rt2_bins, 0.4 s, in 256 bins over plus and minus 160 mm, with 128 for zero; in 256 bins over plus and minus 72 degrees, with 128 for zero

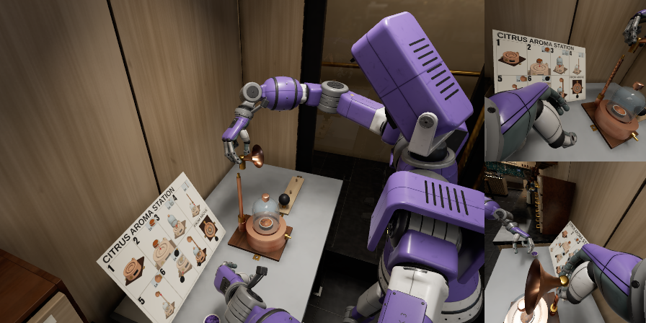R 519 -73 1198, -32 17 -93, 56 83 -4, 14, tips 15 30 124, 24 60 125, 6 60 125, -10 43 56. L 397 217 1013, -7 -71 -70, -100 9 0, 44, tips 15 -17 124, 24 -76 125, 6 -76 125, -10 -40 66. Base. Camera 139 681 1749, 37 -74 -55, -91 -41 -5

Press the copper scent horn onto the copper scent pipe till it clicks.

0 132 139 124 128 128 128 255 128 128 128 128 128 128 128 128 128 128 128 128 128 128 128 128 128 128 137 128 128 128 128 128 128 128 128 128 128 128 128 128 128 128
